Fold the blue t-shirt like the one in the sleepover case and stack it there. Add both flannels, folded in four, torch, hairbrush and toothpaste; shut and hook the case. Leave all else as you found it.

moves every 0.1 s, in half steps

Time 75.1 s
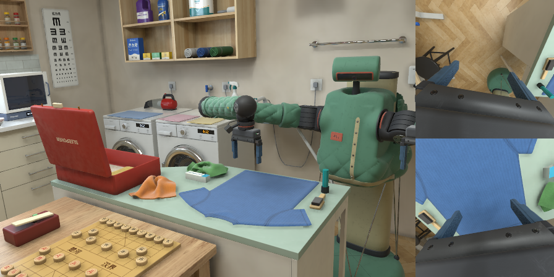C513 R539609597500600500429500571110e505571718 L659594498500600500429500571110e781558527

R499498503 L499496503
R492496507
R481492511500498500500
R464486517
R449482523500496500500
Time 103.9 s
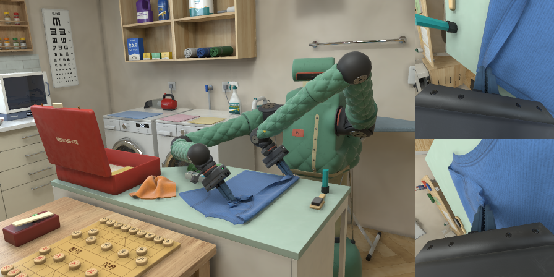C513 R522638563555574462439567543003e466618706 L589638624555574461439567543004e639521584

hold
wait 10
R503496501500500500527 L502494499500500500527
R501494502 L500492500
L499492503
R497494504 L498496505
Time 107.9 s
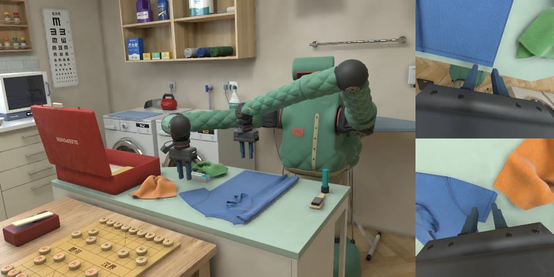C513 R476625596502600499418502557030e460590720 L545625656502600499418502557031e635528581

hold
hold
L503498501
R503498501 L503500501
R503504501 L503506501
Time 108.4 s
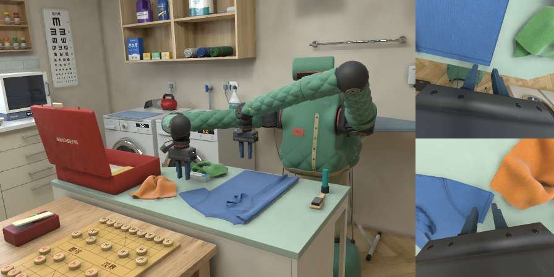C513 R475625596500600500418500557030e460589720 L544625656500600500418500557031e635529580

R503512501 L503512501
R503522501 L503522501
R503530501 L503530501
R503538501 L504540503
R503544501 L504546503498500501500
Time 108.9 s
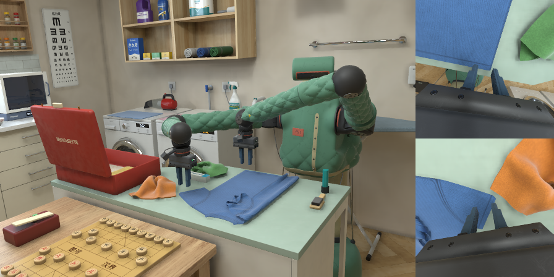C513 R475634596500600500418500557030e459593721 L544634656500600500418500557031e633532579

R503542501 L503542501
R503532501e502516495 L503534501
R503522501 L503524501e489522497
R504514500 L503516501e490516499
R504506500 L503506501e493510499
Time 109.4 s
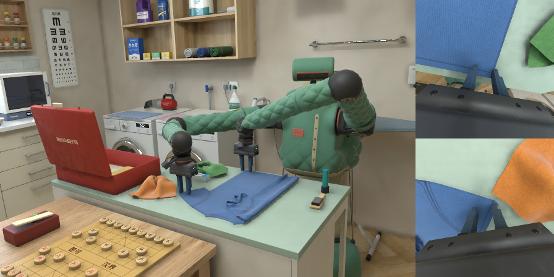C513 R475641596500600500418500557030e459596721 L544641656500600499418500557031e630536579

Le494512497
R503498501
hold
hold
R503498501 L501500502
R503502501 L501502502
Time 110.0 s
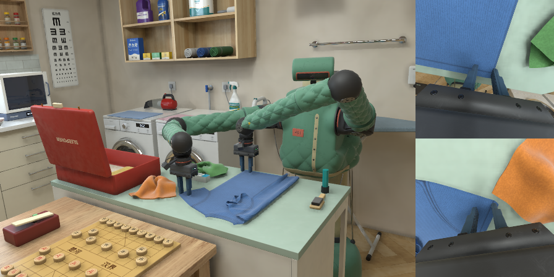C513 R475642596500600500418500557030e459596721 L544642657500600499418500557031e630536579

R501504502 L503502501
R501504502 L502502499500500500497
R503504501 L502504499500500500490
L503504501501500502490
L503502501501500502509
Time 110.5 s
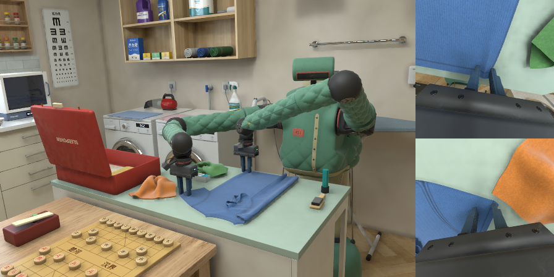C513 R475643596500600500418500557030e459597721 L544643656500600499418500557021e629537579

hold
hold
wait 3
R503502501500500500497 L503502501500500500497
R504502500
R504502500500500500497 L504502500
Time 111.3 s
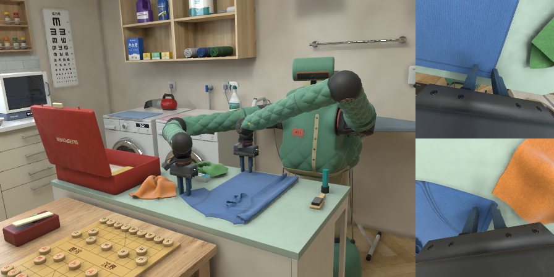C513 R475643596500600500418500557027e459597721 L544643656500600499418501557030e629537579

R506502499 L506502499
R506502499500500500497 L506502499501500502497
R506502499 L505502497
R506502499500500500497 L505502497500500500497
L506502499
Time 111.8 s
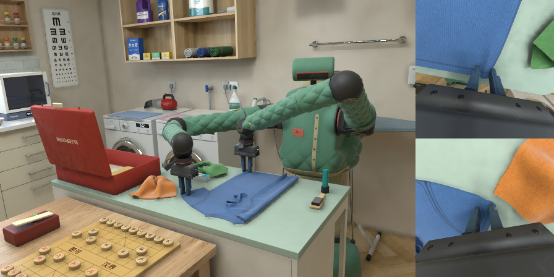C513 R476643596500600500418500557019e459597721 L545643656500600500418500557021e630537578

R506504499500500500497 L506502499500500500497
R506502499
R506502499500500500497 L506504499501500502497
R506502499
R506502499500500500497 L506502499500500500497
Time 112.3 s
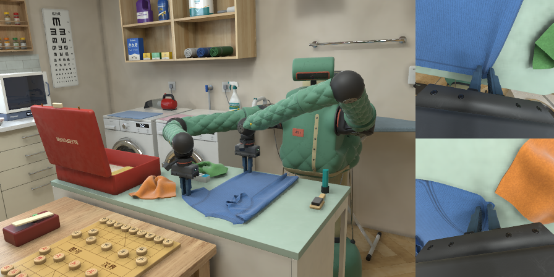C513 R476643595500600500418500557014e459597720 L545643655500600500418500557014e631537578

R505504497 L506502499
R505502497500500500497 L506502499500500500497
R506502499
R506504499500500500497 L506504499500500500497
R506502499 L506504499
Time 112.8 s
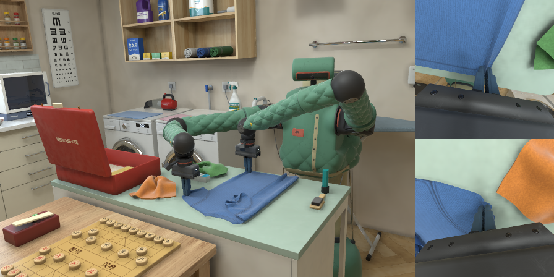C513 R477643595500600500418500557002e460597719 L546643655500600500418500557004e632537578

R506502499 L506502499
hold
hold
L504502500500500500507
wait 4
R508496498501500502497 L504500500501500502492
R511488494 L505496497502500504500
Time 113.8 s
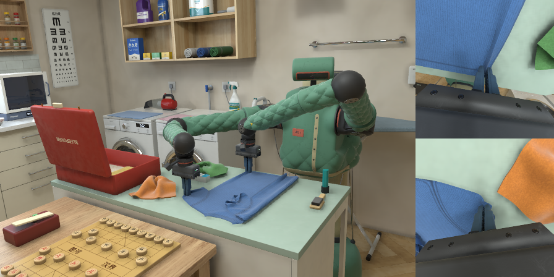C513 R477642595499600500418499557002e460597719 L546643655500600500418500557005e632537577

R514476492505500504500 L507492496504500507500
R516466491506500506500 L508488498505500509500
R521456488507500508500 L510482497507500508500
R525450487506500511500 L511480496508500510500
R529450482507500512500 L511482496508500511500
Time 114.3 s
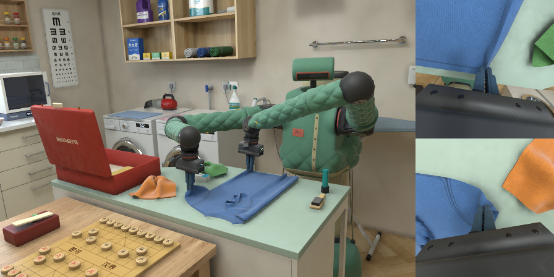C513 R482634592494600505418492557002e462592712 L548640654493600505418492557004e639538573

R531454481508500511500 L513482495507500512500
R531456478508500511500e523468446 L512484493508500510500
R534460479508500511500e524452448 L514484492508500511500e540518478
R538460477507500512500e528432448 L514486492508500511500e539518476
R540456473506500511500e533420448 L516484491507500512500
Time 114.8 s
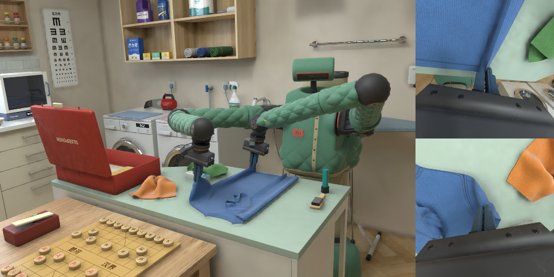C513 R489624586484598512420480556002e467579701 L551636651483598512420479556004e650539568

R545460471508500510500e541426441 L520490491508500510500
R549460469508500510500e546430438 L518486488508500511500
R549464469508500511500e550438436 L518488488508500511500
R549466469507500512500e553438439 L519490489507500512500
R547476470507500512500e552456437 L519492489506500511500
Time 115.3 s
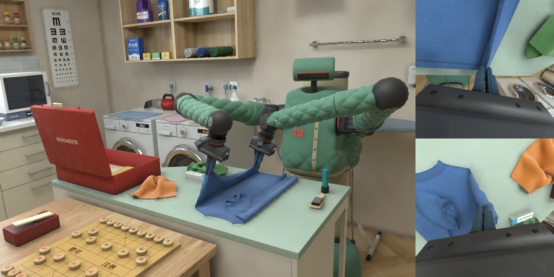C513 R500615578475595518422469555002e478559688 L555633649475595518422469555004e663543563

R544482472507500512500e553460439 L519494489508500511500
R540500473508500511500e554466441 L518498490508500511500
R539514476508500511500e551482440 L516500491508500511500
R536534478508500511500e549498439 L515504494509500513500
R532544480508500511500e553494439 L512506493509500513500
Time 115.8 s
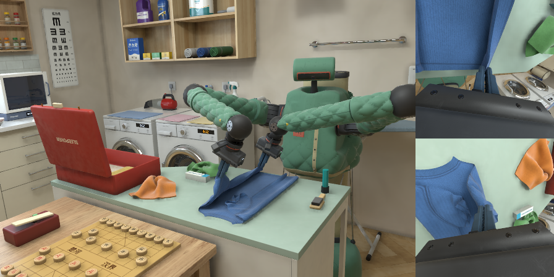C513 R512617570465590526426456552002e491549675 L560633646464590525426456552004e675550559

R534550479508498514500e554502436 L512506493509500513500
R534546479507498512500e548518437 L513506495508500511500
R532540480508500511500 L511506496507500512500
R529534482508500511500 L509506495507500512500
R529528482506500511500 L509506495508500511500
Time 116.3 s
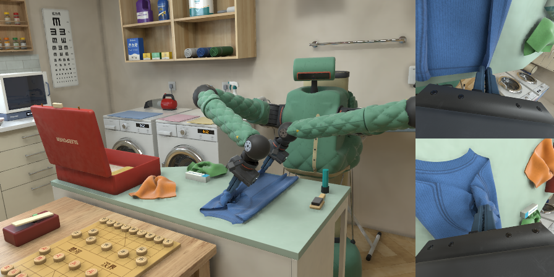C513 R520629564455583533432444547002e502551662 L563635643454583531432444548004e686559555

R530526484506500511500 L510506497508500510500
R532522483506500511500 L508506498506500511500
R529518482505500509500 L508506498505500509500
R527514483505500509500e547524456 L507504496507500508500
R525510484504500507500e544522460 L508502498506500506500
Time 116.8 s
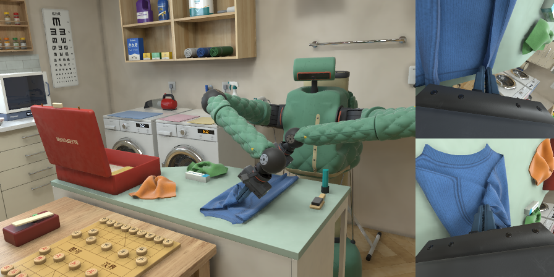C513 R528635559448577537437436544002e512555652 L565637642448577536437436544004e695566553

R523506488503500505500e536522466 L506502499503500505500
R518504490502500504500 L504502500502500504500
R515502494 L503500501502500504500
R511500496503500501500
L501498502
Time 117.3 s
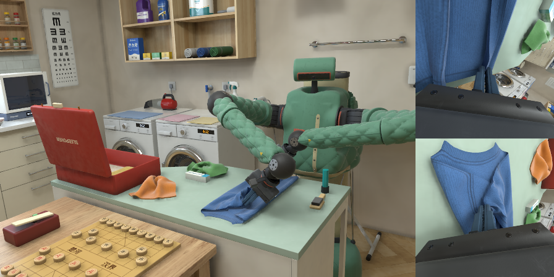C513 R533637556446575538439434543002e518556647 L566638641445574538439433543004e698569553

hold
hold
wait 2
L498498505
R497498504 L497498506
hold
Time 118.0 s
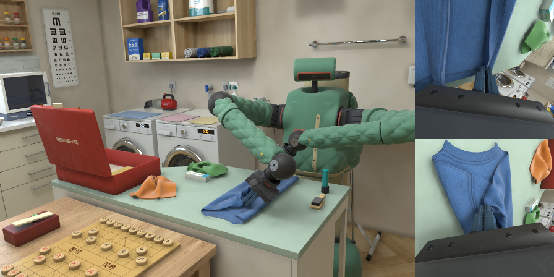C513 R533637556446574539439433542002e518557647 L566638641445574538439433543004e698569553

R498496505
R500496504
hold
hold
R503494501498498501532 L498496505500500500530
R504490498 L498492505
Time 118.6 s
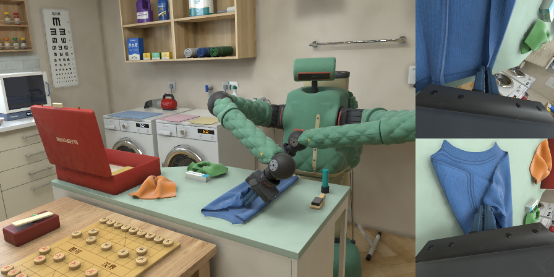C513 R533637556446574539439433542002e518556647 L566638641445574538439433543004e698569553

R505490497 L500492504
R506492499 L503494501
R508496498 L506496499
R511496496 L511498494
R517496493 L516498491
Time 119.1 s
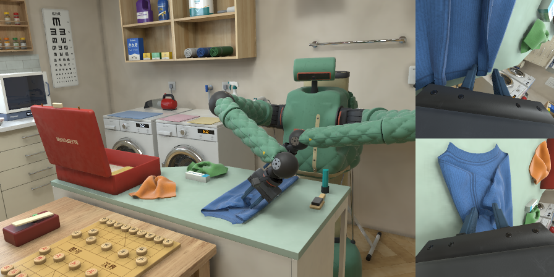C513 R535636554445574538439433542034e519556646 L567637640445574538439433543034e700569553

R520494491 L521496488e533508502
R522494490e533506477 L523496488e536506503
R522494490e541498475 L523496488
R524492489e542498477 L523496488
R523494492e538504477 L521498488
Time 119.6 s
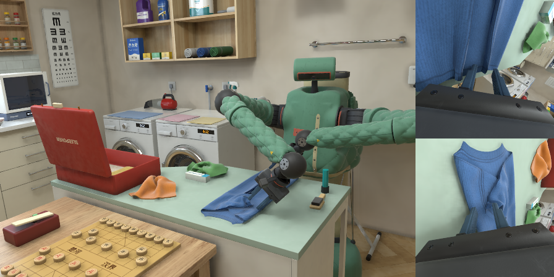C513 R541635551445574538439433542034e526554643 L573637636445574538439433543034e709570554

R517494493e531508481 L518498490
R513492495 L514496492499502498500
R512480500495500496500 L512488493497504495500
R515462506492500489500 L514478492492508490500
R515442515488496482500 L521466488487514484500
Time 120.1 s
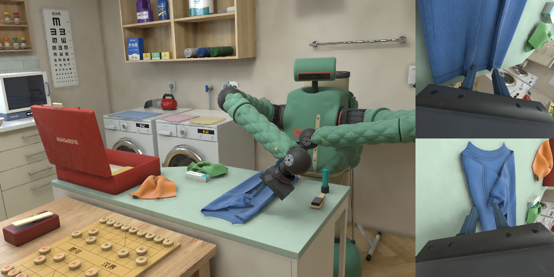C513 R545631550448577536437436544034e528551643 L577635633448577538439436546034e714569555

R515430528487492475500 L530458484482518480500
R507440546488484474500e439470551 L530458484480522481500
R494464560492478477500e430478559 L525466484482526485500
R484478570495472478500e420488567 L520476487484528488500
R479490573496470480500e421500568 L513484491486528492500
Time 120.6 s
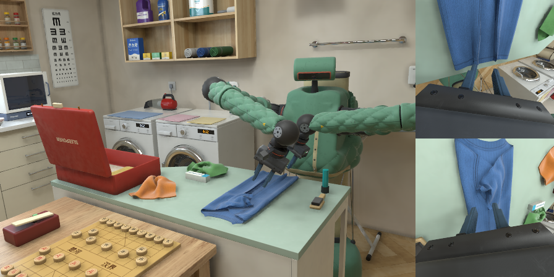C513 R545619562460589521419455537034e510541660 L585626629467588534442453567034e715560557

R477492574496470480500e421506573 L509492495485530494500
R478492576496470480500e422510575 L508496498485532497500
R480490577497470481500 L506498499487532498500
R480490577497470481500 L506498499487532498500
R480492577498470480500e426538577 L505500497488532500500e480500497
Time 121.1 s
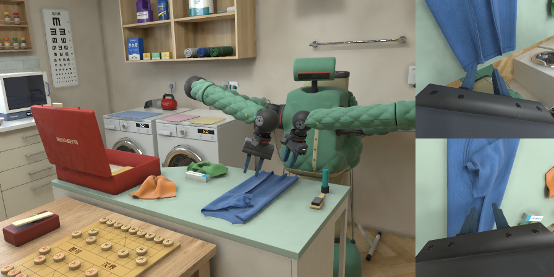C513 R540618579471595509406470516034e489541683 L586625627478593531461463584034e710559557

R480492575498470480500e428550576 L505498497488532500500
R480492575497470481500e434544579 L505498497487532498500
R482492576497468481500e442536582 L504498498486532499500
R494494576498468483500e454532573 L504496500486530499500
R506500574500468487500e463532561 L508498498487530498500
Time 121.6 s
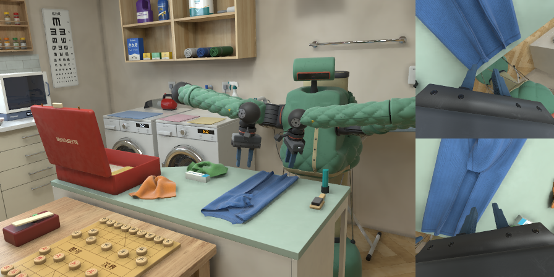C513 R536616601488599499402488486034e472550706 L588625626488596524490474596034e706557557

R519506572501466490500e471528548 L507498496488532500500
R530510568503464494500e479526532 L506498494488532500500
R539512567504464495500e484520525 L504498495487532498500
R543514566503464496500e489518517 L505498497487532498500
R543512566503464496500e489518517 L505496497486532499500
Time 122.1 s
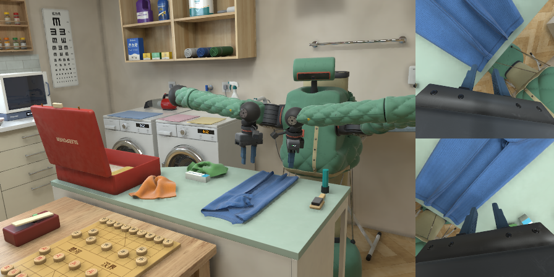C513 R542619617494600498409493458034e467554717 L589626625495598517515484598034e702555557

R544514567503464496500e487520518 L506496494487532500500
R544514567503464496500e490520515 L504498495488532500500
R543514566503464496500e491520512 L504498495487532498500
R544514563504464495500e491520509 L504498495487530498500
R541514562504464495500e491520509 L504496495487530498500
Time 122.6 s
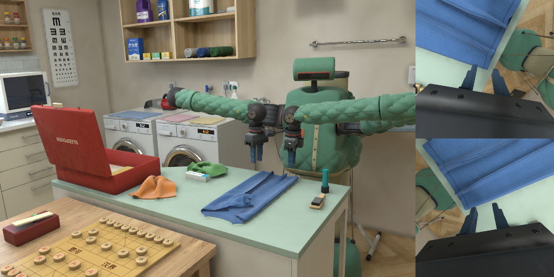C513 R555623635498600498430497428034e464557722 L590625623499600506545495589034e698553557

R533510552503472496500e495514507 L505498497490524499500
R527506540502480499500e495512503 L504496498491518500500
R516502521502490499500 L502498499496510500500
R506500506
hold
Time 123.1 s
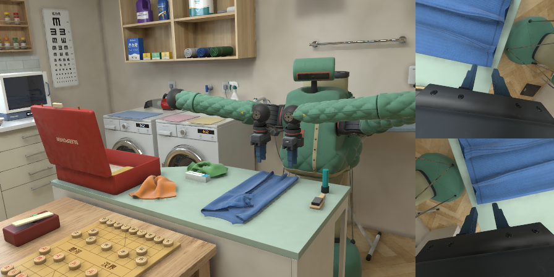C513 R560625644500600500443500418034e464559723 L591625622500600500558500582034e697552557

R501498502500500500500
hold
hold
R503498501 L504496503
L504496500
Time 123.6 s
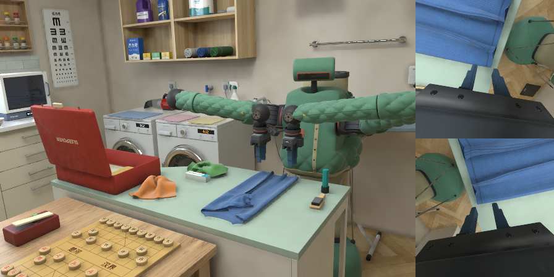C513 R560625644500600500443500418034e464559723 L591625622500600500557500582034e697552557

hold
hold
R503496501
hold
R503502501 L501502502
R503508501 L501508502
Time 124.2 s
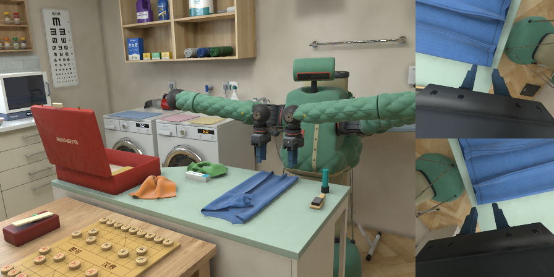C513 R560626643500600500443500418034e464559723 L591626622500600500557500582034e697552557

R503516501 L501518502
R504524503 L501526502
R504534503 L501534502
R504540503 L501540502
R506540503e496522489 L499542503
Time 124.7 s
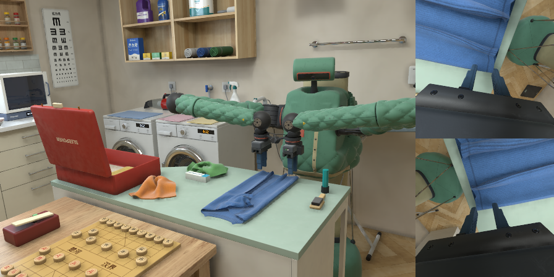C513 R561634644500600500443500418034e463564721 L591634622500600500557500582034e695557556

R506536503 L499536503
R504528503 L502530504
R504520503 L503522501
R503510501 L501510502
R501504502 L501504502
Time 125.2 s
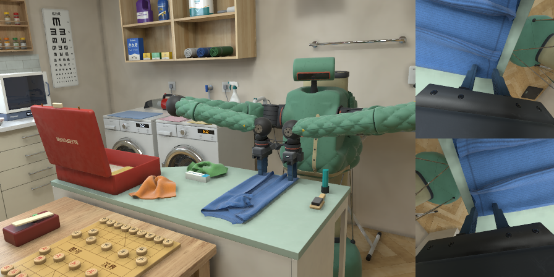C513 R562641644500600500443500418034e463567719 L591641622500600500557500582034e693561554

hold
hold
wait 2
R503500501 L501500502
R503502501 L501502502
R501502502 L501504502
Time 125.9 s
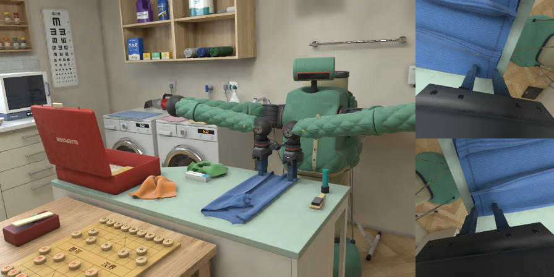C513 R562641644500600500443500418034e463567719 L591642622500600500557500582034e693561554

R501502502
L501502502
hold
R501502502
L501502502
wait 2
R501502502500500500497 L501502502500500500497
R500502500 L500502500
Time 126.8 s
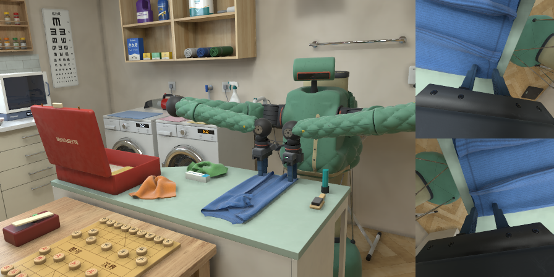C513 R562642644500600500443500418034e463567718 L591642622500600500557500582034e693562554

hold
R499502498500500500497 L499504498501500502497
hold
R499500498500500500497 L499502498498500501497
R498502496 L499502498
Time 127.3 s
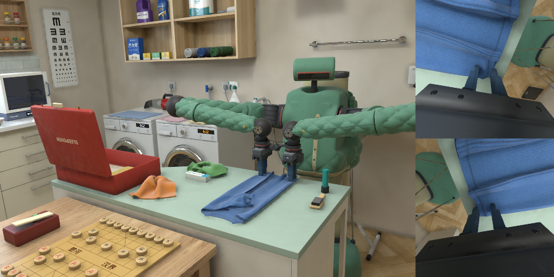C513 R561642644500600500443500418026e463568719 L590642622500600501558500582026e693562554

R498502496500500500497 L499502498500500500497
L499502498
R499502498498500501497 L499504498500498500497
R499502498 L499502498
R499502498500500500497 L498502496498500501497
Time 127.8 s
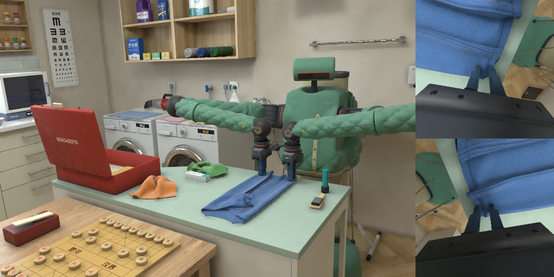C513 R561642643500600500443500418021e463568719 L590642621500600500557500582021e693562554

R498502496
R498502496500500500497 L499502498500500500497
L499502498
R499502498500500500497 L499502498500500500497
L498502496
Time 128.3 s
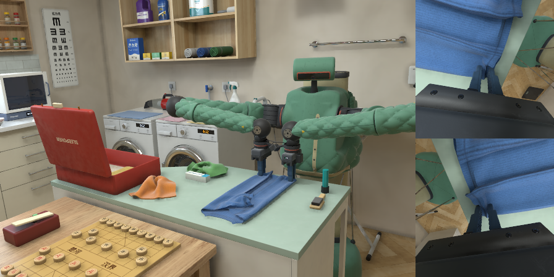C513 R560642642500600500443500418015e463568718 L589642620500600500557500582014e693562554

R499502498498500501497 L498502496500500500497
R499502498
R499504498500500500497 L499504498498500501497
R499502498
R499502498500500500497 L500502500500500500497
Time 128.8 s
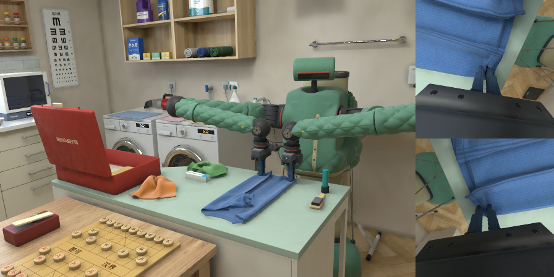C513 R560642641500600500443500418012e463568718 L589642620499600500558500582008e693563554

hold
hold
hold
R501502502498498501494
R501502502498498501494
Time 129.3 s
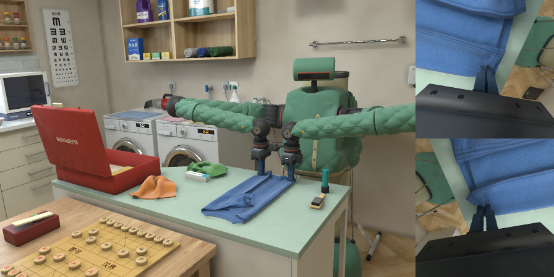C513 R560642641500600500443500418007e463568718 L589642619500600500557500582003e693563554

R501504502500500500500
hold
hold
R500496500 L499496498
R498490496502500499500 L497488495502500499500
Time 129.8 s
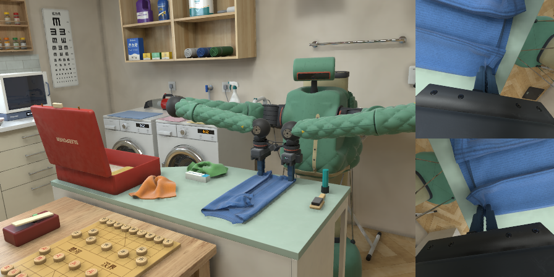C513 R559641641500600500443500418007e463568718 L589642619500600500557500582002e694563554

R494482494504500498500 L495480491504500495500
R492472490504500495500 L494472489506500494500
R491460487506500494500 L493462488507500496500
R490456485509500495500 L491456484507500496500
R488454482509500495500 L489454481508500493500
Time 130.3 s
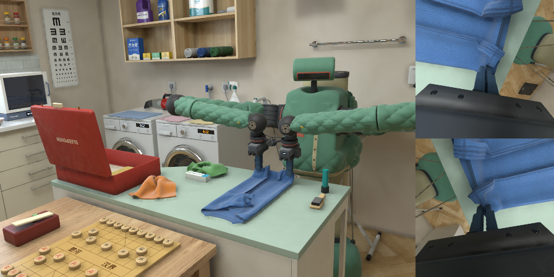C513 R557633637504600506443508418007e463566719 L587633615504600506557492582002e695561555

R488456482509500495500e504488495 L488454479508500493500e494492501
R485456481508500493500e504488495 L488456479508500493500e495488503
R485456481506500494500 L489456481508500493500
R485456481507500496500 L487456480508500493500
R487458480507500496500 L487458480507500496500
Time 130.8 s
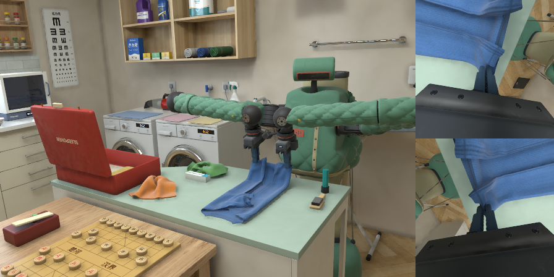C513 R553622632509599513444516419007e464562719 L583622609510599514557483581002e694557555

R487464480507500496500 L489462481505500497500
R490470485505500497500 L491470484505498497500
R492476490504500498500 L493476488
R494484494 L496482493502500499500
R498490496
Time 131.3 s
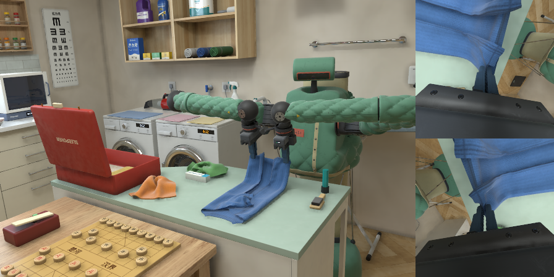C513 R550616629512598517444520420007e465561717 L581616606512598517556479580002e694556556

R500494500 L500496500
hold
hold
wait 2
R497490495502500499497 L497488495501500497497
R491480487504500498500 L492478489e485494501
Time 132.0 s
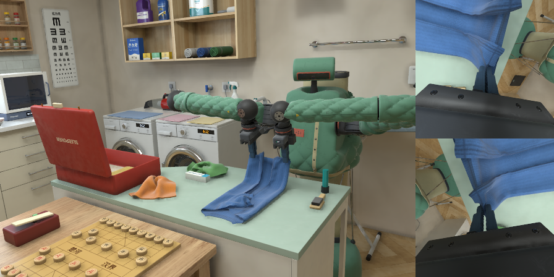C513 R549615627512598517444521420007e465560717 L580614605513598518556478580002e693556556

R484470479505502497500e506494485 L485470481504502498500e483492502
R478464473505500497500e508492482 L481464474505502497500
R473456463504500495500e510494476 L475456463504500495500
R469452456506500494500e511496471 L470452457504500495500
R465456453507500496500e513496466 L469458456506500494500
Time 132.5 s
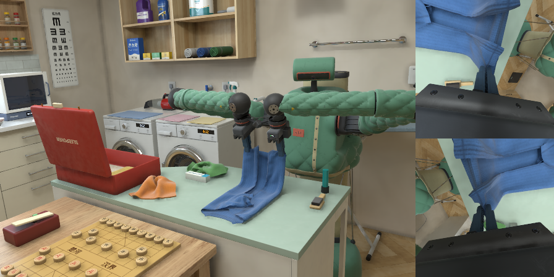C513 R542605618516596522445527421006e467557713 L573604596516596522555473579002e689552557

R465464453507500496500e514500463 L469464456507500496500
R467468452507500496500e515502460 L467468452507500496500
R466472450507500496500e515504457 L467472452506500494500
R466474450505500497500e515504457 L467474452504500495500
R467478452505500497500e517504456 L465478453504500495500
